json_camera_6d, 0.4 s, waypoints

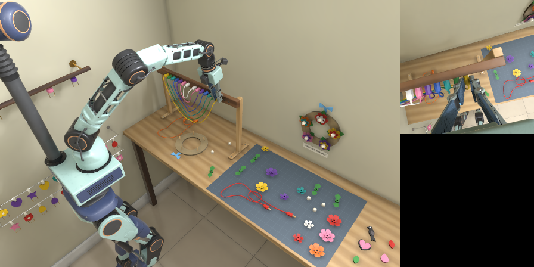R 81 -174 1393, 24 60 76, 72 41 -56, 16. Base. Camera 1123, -7 -76 -65
{"arm": {"position": [0.081, -0.174, 1.393], "rotation": [0.651, -0.682, 0.334, 0.719, 0.412, -0.560], "gripper": 0.016}, "base": [0.000, 0.000, 0.000]}

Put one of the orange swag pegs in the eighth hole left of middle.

{"arm": {"position": [0.072, -0.180, 1.378], "rotation": [0.656, -0.684, 0.319, 0.711, 0.417, -0.567], "gripper": 0.038}, "base": [0.000, 0.000, 0.000]}
